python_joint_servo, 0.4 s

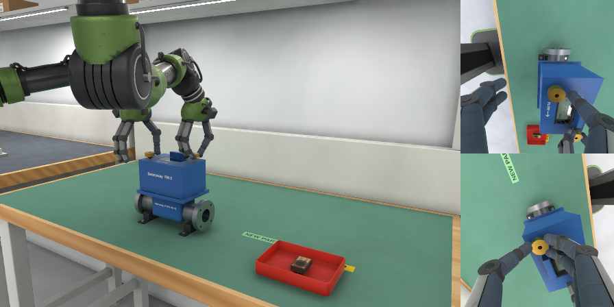R joints -18 3 98 -23 -72 -139, 519 -120 208, -4 3 -100, -93 38 5, 17, tips 0 -15 145, 12 19 146, -12 19 146. L joints -31 -5 106 -9 -62 -157, 443 6 208, -2 -10 -99, 98 -20 0, 97, tips 0 58 145, 12 -56 147, -12 -56 147. Torso joints 837. Base. Camera -292 -606 404, 89 42 -21, 42 -91 0
right.servo_j([-0.306, 0.048, 1.716, -0.409, -1.253, -2.419])
right.gripper.move(0.017)
right.move_thumb(0.000, -0.015, 0.145)
right.move_index(0.012, 0.019, 0.146)
right.move_middle(-0.012, 0.019, 0.146)
left.servo_j([-0.540, -0.092, 1.856, -0.161, -1.077, -2.734])
left.gripper.move(0.097)
left.move_thumb(0.000, 0.058, 0.145)
left.move_index(0.012, -0.056, 0.147)
left.move_middle(-0.012, -0.056, 0.147)
torso.move(0.837)
base.move(0.000, 0.000, 0.000)

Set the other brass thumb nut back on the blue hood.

right.servo_j([-0.318, 0.014, 1.754, -0.412, -1.240, -2.398])
right.gripper.move(0.041)
right.move_thumb(0.000, -0.032, 0.145)
right.move_index(0.012, 0.033, 0.146)
right.move_middle(-0.012, 0.033, 0.147)
left.servo_j([-0.541, -0.093, 1.858, -0.162, -1.077, -2.733])
left.move_index(0.012, -0.057, 0.147)
left.move_middle(-0.012, -0.056, 0.146)
